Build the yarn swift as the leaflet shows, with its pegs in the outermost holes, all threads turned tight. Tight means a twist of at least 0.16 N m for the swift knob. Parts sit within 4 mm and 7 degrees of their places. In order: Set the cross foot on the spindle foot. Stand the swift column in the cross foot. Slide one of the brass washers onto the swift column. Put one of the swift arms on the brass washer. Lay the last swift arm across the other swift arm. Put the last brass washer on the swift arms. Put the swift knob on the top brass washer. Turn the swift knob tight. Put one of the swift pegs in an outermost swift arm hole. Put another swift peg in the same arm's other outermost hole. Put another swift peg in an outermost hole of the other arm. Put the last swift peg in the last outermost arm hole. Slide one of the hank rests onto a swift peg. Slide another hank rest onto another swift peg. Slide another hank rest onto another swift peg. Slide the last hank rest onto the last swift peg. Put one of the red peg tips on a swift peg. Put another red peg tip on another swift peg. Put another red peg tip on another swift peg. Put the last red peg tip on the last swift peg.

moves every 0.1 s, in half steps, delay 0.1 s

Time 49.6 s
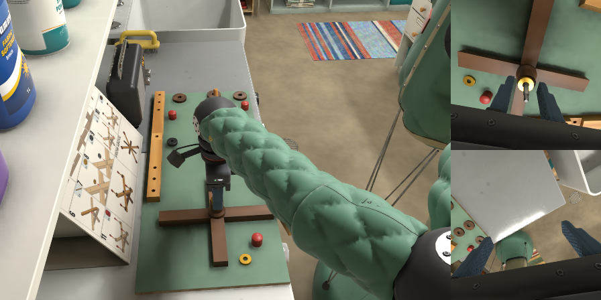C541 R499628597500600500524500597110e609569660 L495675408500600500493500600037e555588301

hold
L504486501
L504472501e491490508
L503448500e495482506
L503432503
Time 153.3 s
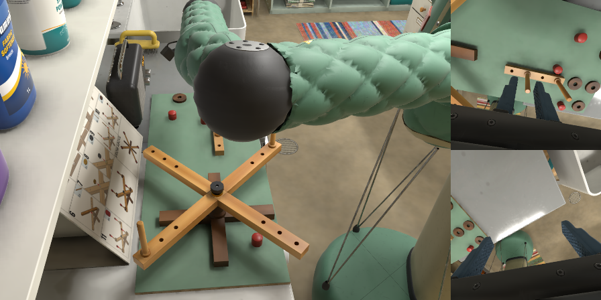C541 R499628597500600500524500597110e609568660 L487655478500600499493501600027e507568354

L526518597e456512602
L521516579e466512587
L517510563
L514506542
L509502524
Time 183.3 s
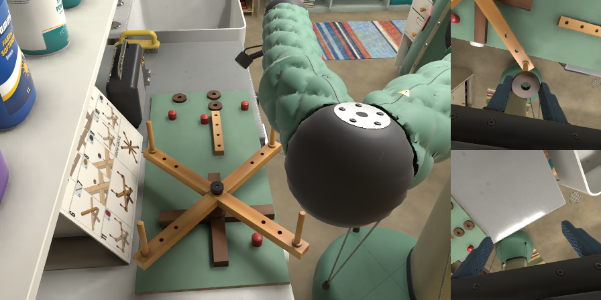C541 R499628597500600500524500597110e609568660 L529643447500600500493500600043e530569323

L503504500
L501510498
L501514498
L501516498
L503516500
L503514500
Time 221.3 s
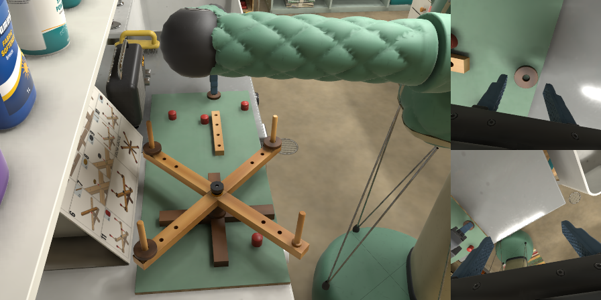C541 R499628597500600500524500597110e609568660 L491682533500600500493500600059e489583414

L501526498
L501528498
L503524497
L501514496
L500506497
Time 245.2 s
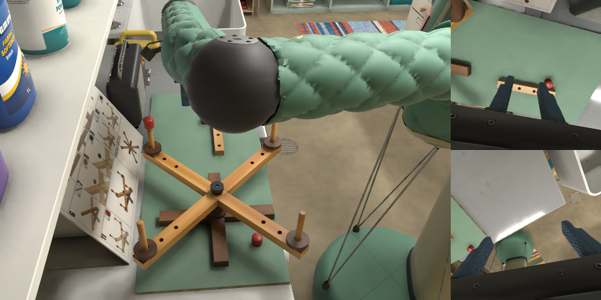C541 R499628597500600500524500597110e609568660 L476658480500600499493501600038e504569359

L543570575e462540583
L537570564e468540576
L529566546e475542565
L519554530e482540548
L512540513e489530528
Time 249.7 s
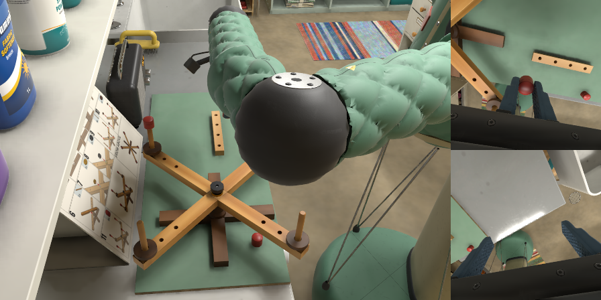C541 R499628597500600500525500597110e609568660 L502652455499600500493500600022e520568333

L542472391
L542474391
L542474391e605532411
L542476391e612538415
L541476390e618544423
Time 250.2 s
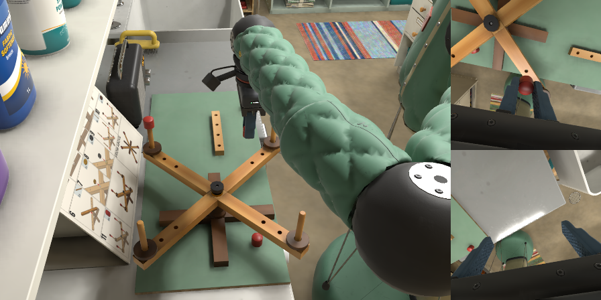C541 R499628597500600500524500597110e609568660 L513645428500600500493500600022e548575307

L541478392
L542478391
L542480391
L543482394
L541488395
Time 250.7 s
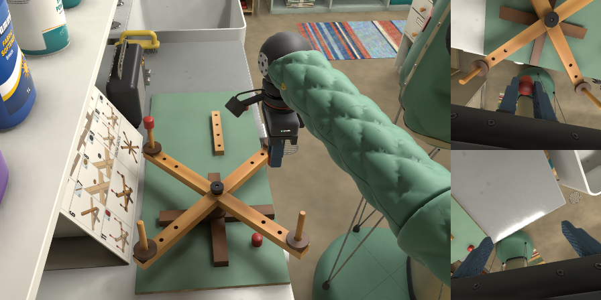C541 R499628597500600500525500597110e609568660 L524639400500600500493499600022e583592288

L539494404
L531502419e594552490
L524508439e571540495
L515514462
L510514482
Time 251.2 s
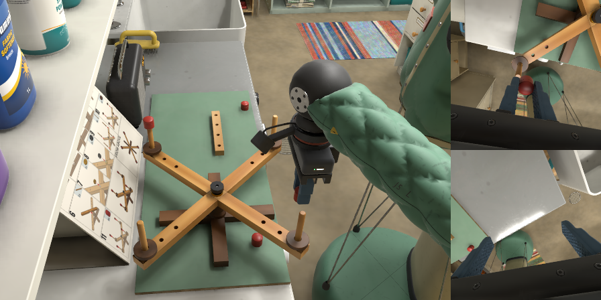C541 R499628597500600500525500597110e608568660 L533639378500600500493500600022e615609283

L505508494
hold
L502498501
hold
hold
hold
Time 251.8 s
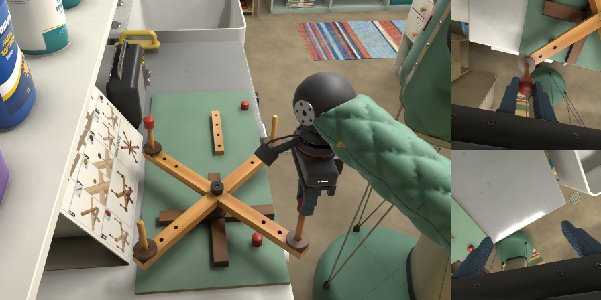C541 R499628597500600500524500597110e608568660 L534642374500600500493500600022e618610283

L503496503
L503496505
hold
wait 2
L504502501
L503510503
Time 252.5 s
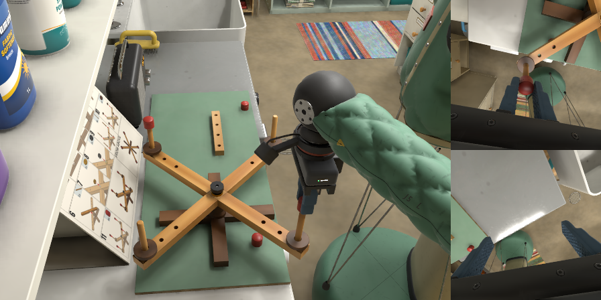C541 R499628597500600500524500597110e608568660 L534642374500600500493500600022e618610283

L503512503
L502512501
L503512500
L503510500
L504510501
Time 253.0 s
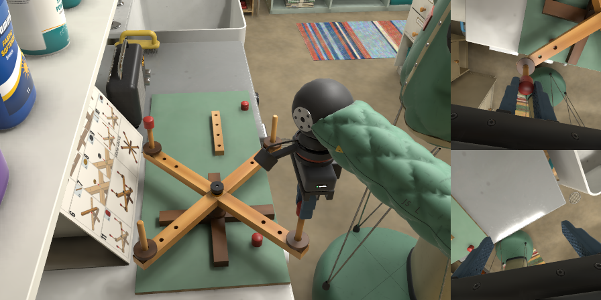C541 R499628597500600500524500597110e608568660 L534645374500600500493500600022e619609283

L503508503
L503504503
hold
hold
hold
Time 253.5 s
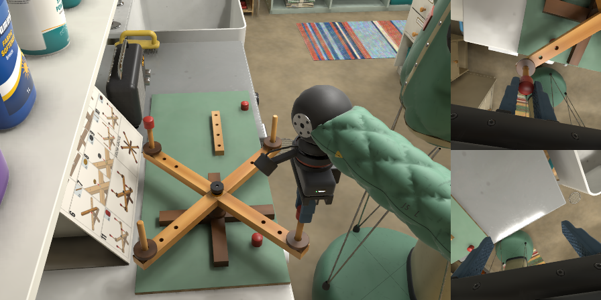C541 R499628597500600500524500597110e608568660 L534647375500600500493500600022e619609283

L503496500500500500514
hold
hold
hold
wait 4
L502484501e484502500
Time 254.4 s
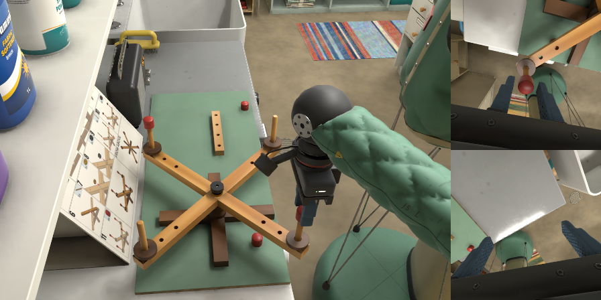C541 R499628597500600500524500597110e608568660 L534647374500600500493500600036e619609283

L502470501
L500450503
L497440503500498500500
L488452505501494496500
L479472506502488489500
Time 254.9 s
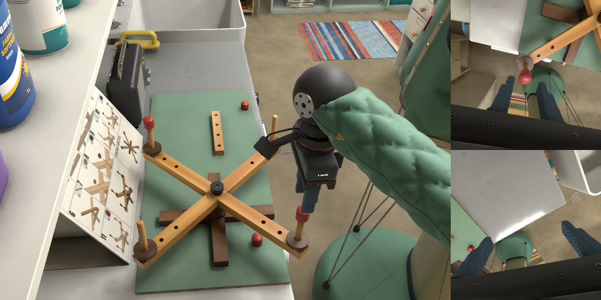C541 R499628597500600500524500597110e608568660 L533638375500600500492500600036e617609283

L475492507502482480500
L479506508503476476500
L482512508504474474500
L482514508507472474500
L484514510508472475500e457484507
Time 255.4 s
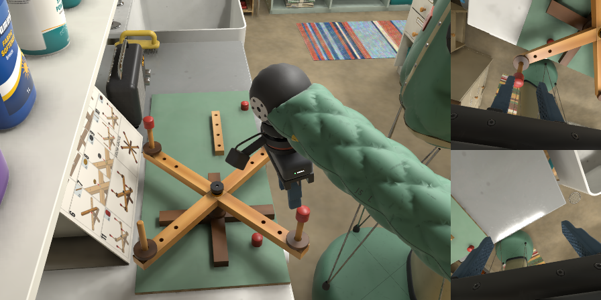C541 R499628597500600500524500597110e608568660 L527638376519598505474500596036e605602283

L484516510510472474500e459488507
L482516511511472475500
L479520511511472475500
L481522513513472476500
L481522513514472478500
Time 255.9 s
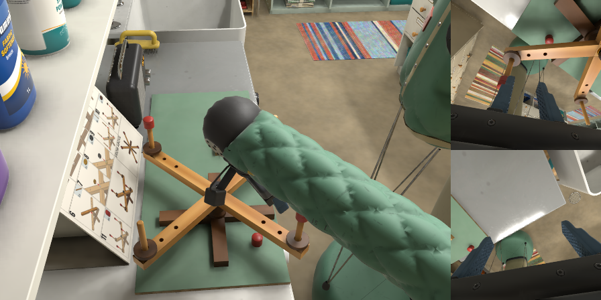C541 R499628597500600500524500597110e608568660 L521643379538590521450501587036e597599285

L479526511516472479500
L477530511517472480500
L475542513518472479500
L473554513519474482500
L474574512513480488500
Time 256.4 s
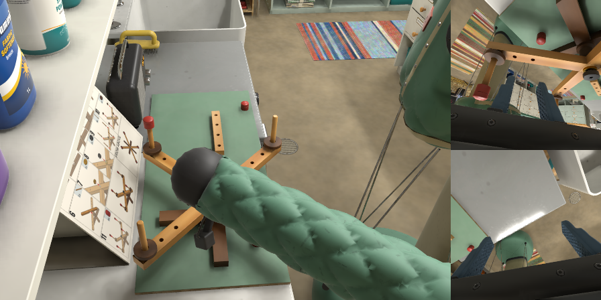C541 R499628597500600500524500597110e609568660 L515653382546576545430500571036e594597285

L478584510508488494500
L486578507
L495562503500498500500
L500542500
L503524500
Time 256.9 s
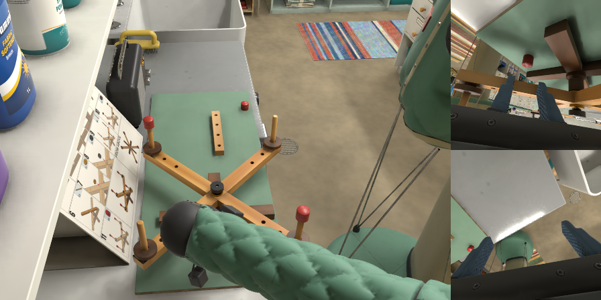C541 R499628597500600500524500597110e609568660 L510671383546571553425500566036e586595287

hold
hold
hold
L506506508
L514516515
L523526523
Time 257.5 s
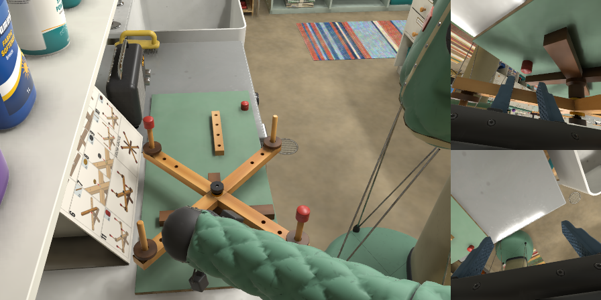C541 R499628597500600500524500597110e609568660 L510675383546572553425500566036e585595287

L526532528
L527534529
L526532528
L520524520
L512514513
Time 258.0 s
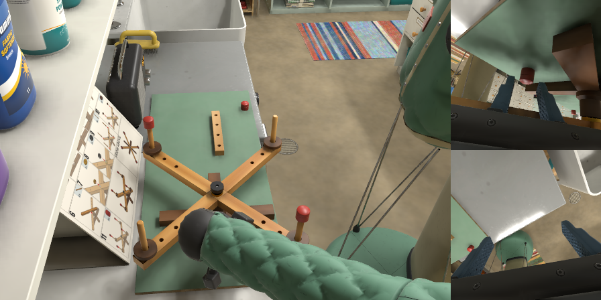C541 R499628597500600500524500597110e609568660 L516684390546572552425500566036e583595288

L508504507
hold
hold
L502496501500500500464
hold
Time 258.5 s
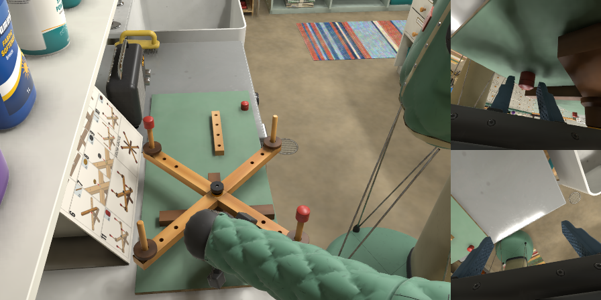C541 R499628597500600500524500597110e609568660 L517686391546572552425500566036e582595289

hold
hold
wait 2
L498494496
L491490486
L477490472
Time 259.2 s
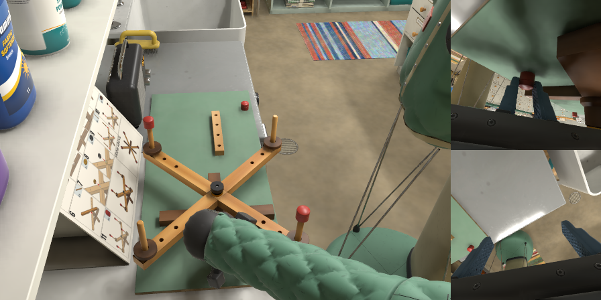C541 R499628597500600500524500597110e609568660 L517686391546572552425500566022e582595289

L466492460
L466486463
L476472473
L489444485
L498420496
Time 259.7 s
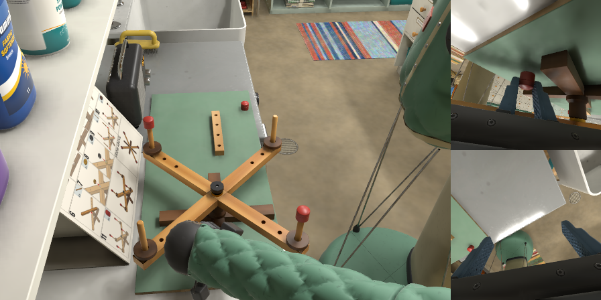C541 R499628597500600500524500597110e609568660 L510683383546572553425500566022e582595288

L503408505
L507408514
L512412537500504500500
L521418564500508500500
L528428583500514500500
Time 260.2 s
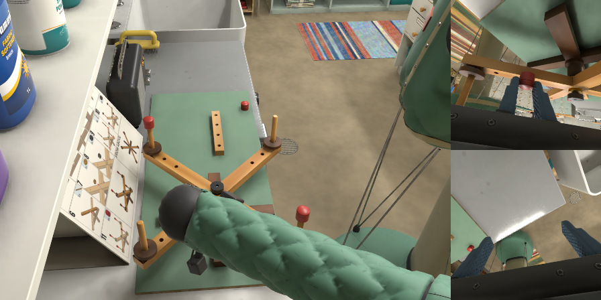C541 R499628597500600500525500597110e609568660 L510661385546572552425500566022e587595287

L533436593501520498500
L535446594501526498500
L535452597501528498500
L536454601500530500500e397466548
L536456601500530500500e392462554
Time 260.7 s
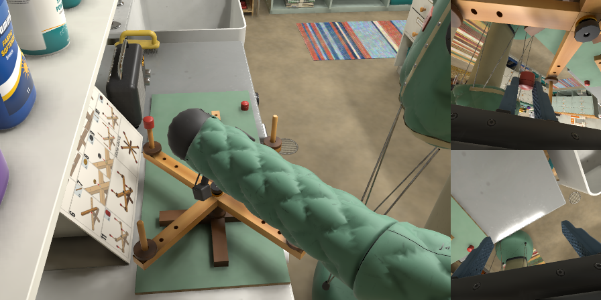C541 R499628597500600500524500597110e609568660 L517646408555572542439500579022e572591292

L536458601500530500500e389460563
L536466601501528498500e390462568
L536472598500526500500e393466574
L530478590502520501500e404472576
L528496575502514501500e423484563
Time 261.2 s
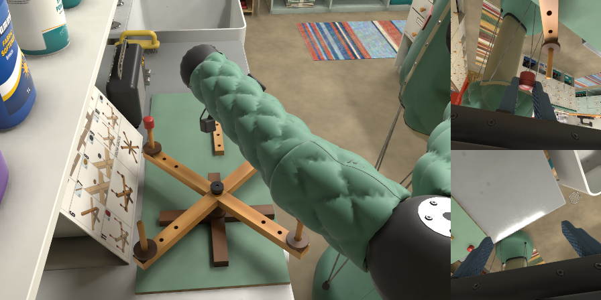C541 R498628597500600500524500597110e609567660 L526637434564572526461501592022e546581307

L521508558e442490551
L514514533501502498500
L508514512
L503508500
L501502498
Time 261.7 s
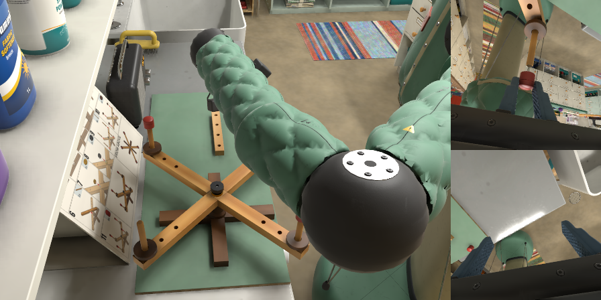C541 R499628597500600500524500597110e609568660 L530639447566572522468500595022e534578317

hold
hold
L502504501
L502512501499500502500
L502514501
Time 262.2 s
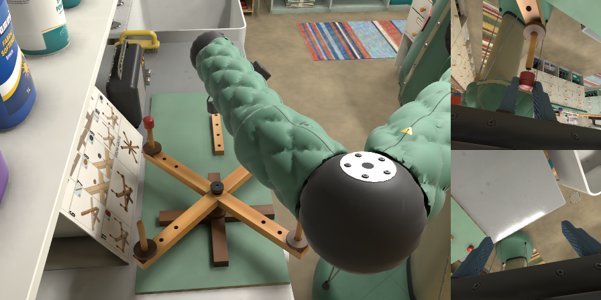C541 R499628597500600500525500597110e609568660 L530641448566572522468500595022e534579317

L502512501
L503512500
L503512500
L503510500
L501508498
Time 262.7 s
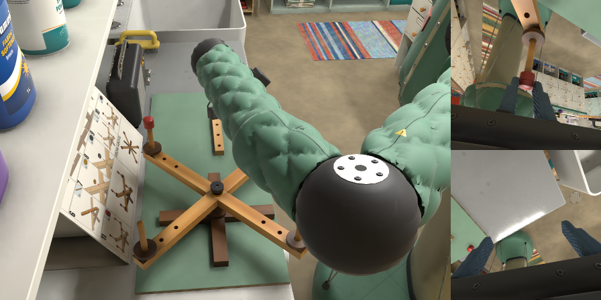C541 R499628597500600500524500597110e609568660 L530644448566572522468500595022e533580318

L501504498
hold
L503498500
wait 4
L501498498
hold
hold
L503498500
hold
L503498500500500500513
hold
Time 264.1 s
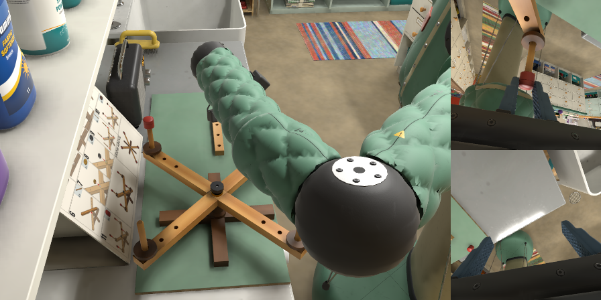C541 R499628597500600500524500597110e609568660 L529646447566572522468500595022e533581318

hold
hold
hold
hold
L503486500
L503472500
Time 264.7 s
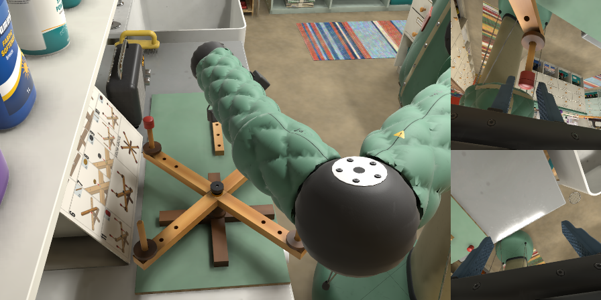C541 R499628597500600500524500597110e609568660 L529646447566572522468500595035e533581318

L502456504
L501446514e486478517
L498464536499500504500e467478535
L494488556498502509500e447478557
L491524574497506516500e429482581
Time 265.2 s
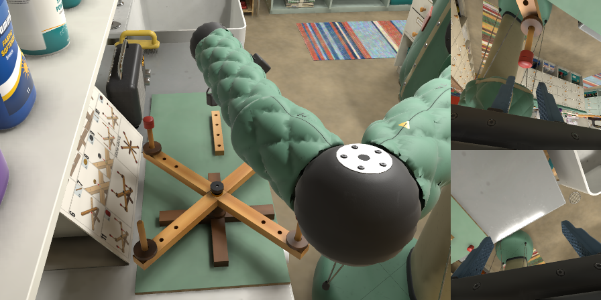C541 R499628597500600500525500597110e609568660 L529636451565573522468500595035e531577320

L487546584493510523503e419480599
L486560589491512532500
L485566587492512536500
L484564585494510537500
L484564585494512537500e433484625
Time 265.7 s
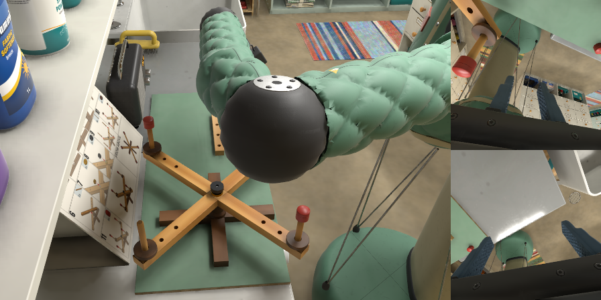C541 R498628597500600500524500597110e609568660 L525649472549586512476500597038e513571343

L483564583494512537500e439480630
L483564586494512537500
L483564586495512539500
L482562585497512537500
L483558583498510533500
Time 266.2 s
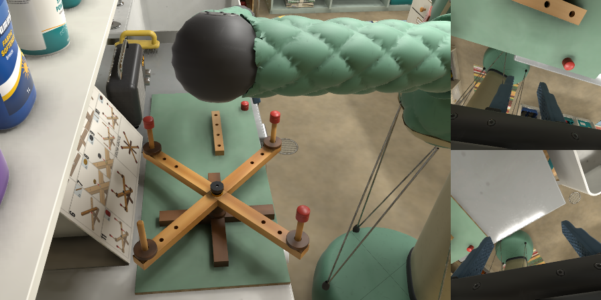C541 R499628597500600500524500597110e609568660 L520666494520598502487501599038e498567376

L485554575499508526500e475512619
L488544562500506518500
L493534547501502511500
L496520531
L497512519
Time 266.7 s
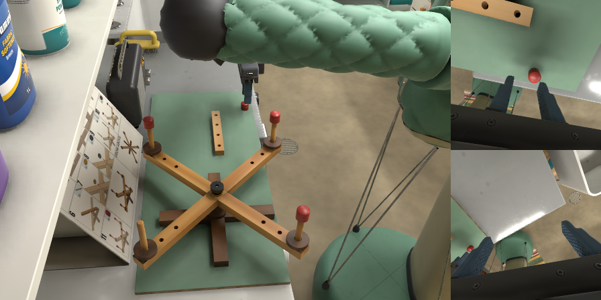C541 R499628598500600500524500597110e609568660 L516679513501600499493501600038e492569402

L499504507
hold
hold
hold
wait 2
L501496496
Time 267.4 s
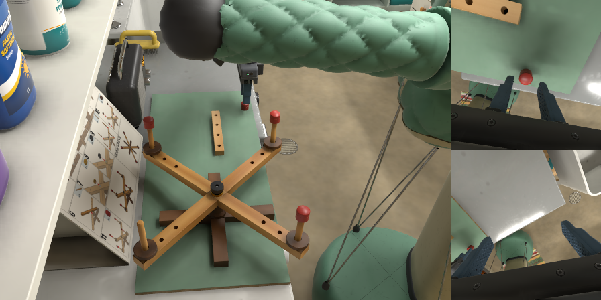C541 R499628597500600500525500597110e609568660 L516681516500600500493500600038e491570405

hold
hold
L500498497
hold
hold
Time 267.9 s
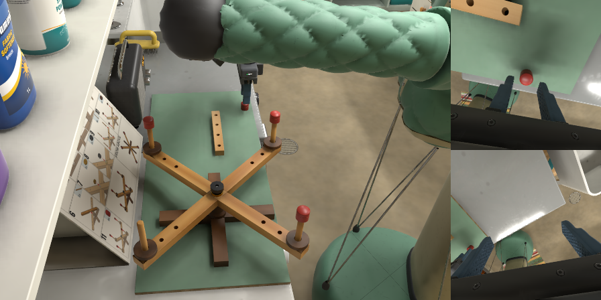C541 R499628597500600500524500597110e609568660 L515681515500600500493500600038e491570405

L503506497
L501514498
L501524498
L501528498
L503524497e497520513
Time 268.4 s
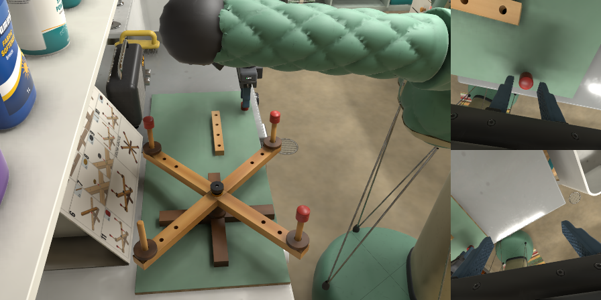C541 R499628597500600500524500597110e609568660 L515685516500600500493500600038e491573405

L501514498
L501504498
hold
L503498497500500500461
hold
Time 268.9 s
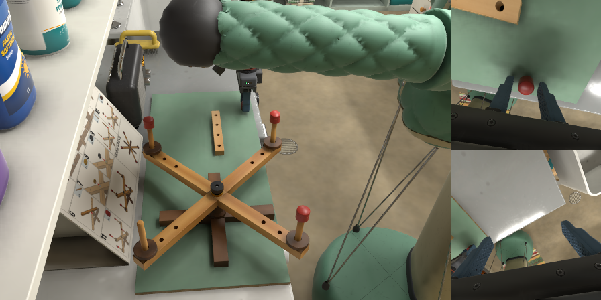C541 R499628597500600500524500597110e609568660 L515688516500600500493500600038e490574407

L501498498
hold
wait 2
L503484497
L501468496
L499442492
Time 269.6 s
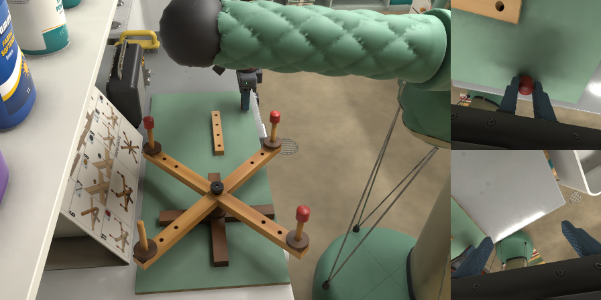C541 R499628597500600500524500597110e609568660 L515688516500600499493501600022e490574406

L496424483e508460475
L486414458e513454445
L477416435e519458418
L469426411e524468396
L467440404e528476392
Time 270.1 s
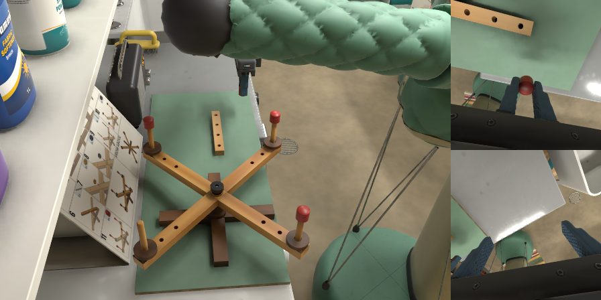C541 R499628597500600500524500597110e609568660 L512669508500600500493500600022e494563394

L465448400e533484393
L464454399e537490394
L464460399e540496397
L463464396500500500500e546502396
L462466395e550506397
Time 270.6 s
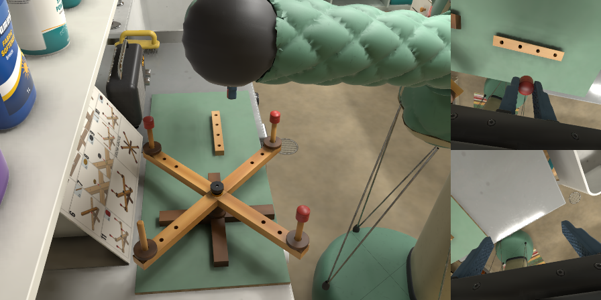C541 R499628597500600500525500597110e609568660 L503656482500600500493500600022e505557364

L462466392e554508399
L463470393e553512409
L462472392e556516411
L462474392e558518418
L462474392e559520424
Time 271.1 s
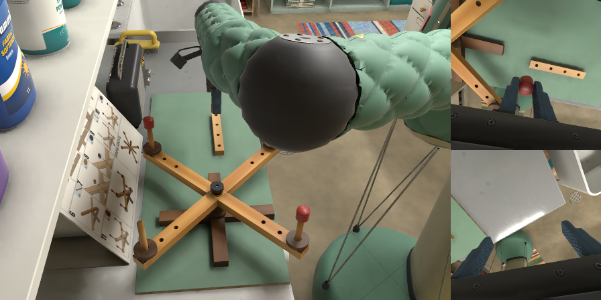C541 R499628597500600500524500597110e609568660 L493649455500600501493499600022e521559336

L462474395e555522434
L462476395e555524437
L462478395e556526440
L460476393e552524450
L460476393e550524456
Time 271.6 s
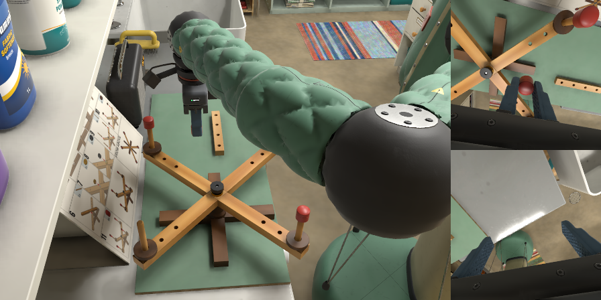C541 R499628597500600500524500597110e609568660 L483643427500600501493499600022e539565315

L462478392e548524460
L462480392
L462482392
L462484395
L462488395e527518481
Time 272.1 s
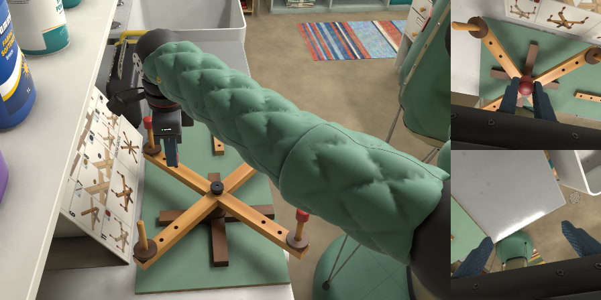C541 R499628597500600500524500597110e609568660 L473638399500600501493499600022e555573302

L462494400e524510484
L465498406
L474510421
L481516446
L489518467
